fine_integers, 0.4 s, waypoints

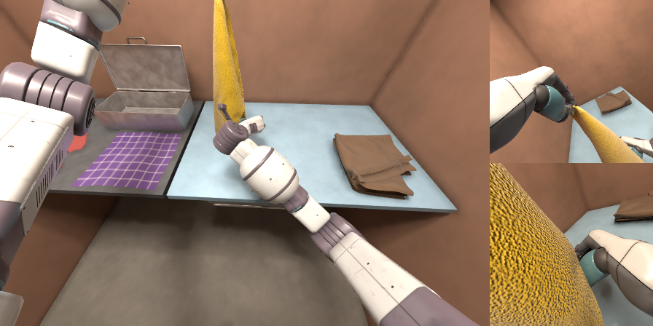R 827 26 964, 78 27 -57, 34 -94 2, 16, tips 22 41 152, 30 77 155, 6 78 154. L 822 106 1390, 4 -50 -86, -7 86 -50, 0, tips 19 -55 151, 29 -67 154, 6 -66 154. Base. Head 3 49. Camera 208 4 1406, 66 3 -75, 5 -100 0
82688,2559,96412,-26194,-4805,-13780,1599,2151,4094,15234,2988,7666,15457,573,7799,15419,82173,10552,138988,-1251,30135,-8116,0,1860,-5519,15069,2919,-6652,15392,595,-6635,15356,0,0,0,483,8510

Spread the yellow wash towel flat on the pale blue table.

82682,2560,96417,-26194,-4805,-13780,1199,2128,4063,15338,2986,7429,15454,573,7599,15419,82156,10550,139032,-1240,30140,-8108,0,2578,-8644,13449,2827,-4317,14239,702,-5582,14858,0,-3,3,481,8511
